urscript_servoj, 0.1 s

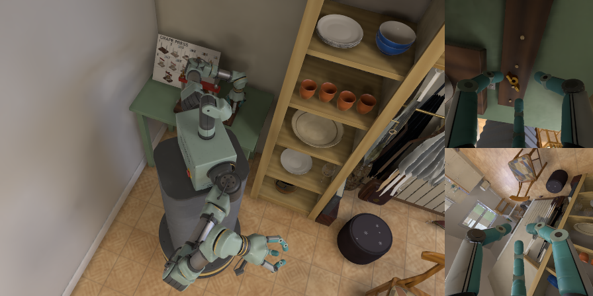R joints 97 140 -26 120 155 -115 -48, 86 -540 621, 78 -27 -56, 26 96 -11, 30, tips 0 -23 147, 20 11 147, -20 11 147. L joints 37 70 -59 90 -131 87 -7, 383 498 61, -6 0 -100, 100 1 -6, 60, tips 0 38 147, 33 -19 147, -33 -19 146. Torso joints 448. Base. Camera -256 -749 1713, 23 50 -84, 94 -34 6
servoj([1.6931, 2.4374, -0.4600, 2.0977, 2.7103, -2.0003, -0.8342]) # right
rq_move(201) # right
set_thumb([0.000, -0.023, 0.147]) # right
set_index([0.020, 0.011, 0.147]) # right
set_middle([-0.020, 0.011, 0.147]) # right
servoj([0.6395, 1.2179, -1.0352, 1.5653, -2.2914, 1.5144, -0.1202]) # left
rq_move(147) # left
set_thumb([0.000, 0.038, 0.147]) # left
set_index([0.033, -0.019, 0.147]) # left
set_middle([-0.033, -0.019, 0.146]) # left
set_torso([0.448])
set_base([0.000, 0.000, 0.0000])

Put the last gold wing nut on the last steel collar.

set_index([0.020, 0.012, 0.147]) # right
set_middle([-0.020, 0.012, 0.147]) # right
servoj([0.6041, 1.1825, -1.0390, 1.5135, -2.2934, 1.4578, -0.1151]) # left
set_index([0.034, -0.019, 0.147]) # left
set_middle([-0.034, -0.019, 0.147]) # left
set_base([0.000, 0.000, -0.0001])
